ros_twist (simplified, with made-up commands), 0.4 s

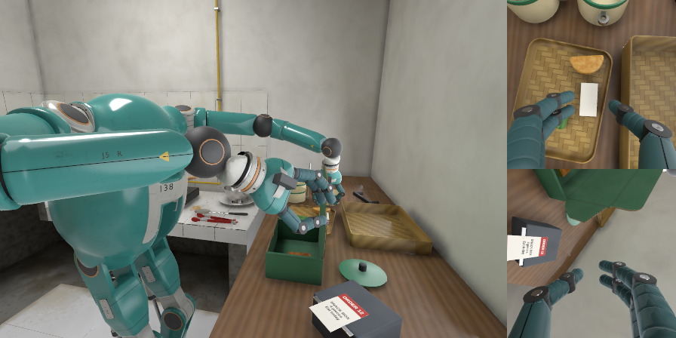R 589 -201 268, 68 55 -48, 11 57 81, 22, tips 0 -20 146, 12 19 147, -12 19 147. L 599 353 91, -2 31 -95, 100 5 0, 49, tips 0 33 146, 12 -32 147, -12 -32 147. Base. Camera 596 -640 436, -28 93 -22, 96 29 0

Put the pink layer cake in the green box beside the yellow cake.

right_twist: {linear: {x: 0.000, y: 0.000, z: 0.000}, angular: {x: 0.00, y: 0.00, z: 0.00}}
right_gripper: {position: 0.022}
right_thumb: {thumb_x: 0.000, thumb_y: 0.000, thumb_z: 0.000}
right_index: {index_x: 0.000, index_y: 0.000, index_z: 0.000}
right_middle: {middle_x: 0.000, middle_y: 0.000, middle_z: 0.000}
left_twist: {linear: {x: -0.008, y: 0.001, z: -0.044}, angular: {x: -0.02, y: -0.01, z: 0.00}}
left_gripper: {position: 0.047}
left_thumb: {thumb_x: 0.000, thumb_y: 0.000, thumb_z: 0.000}
left_index: {index_x: 0.000, index_y: 0.003, index_z: 0.000}
left_middle: {middle_x: 0.000, middle_y: 0.003, middle_z: 0.000}
cmd_vel: {linear: {x: 0.000, y: 0.000}, angular: {z: 0.000}}
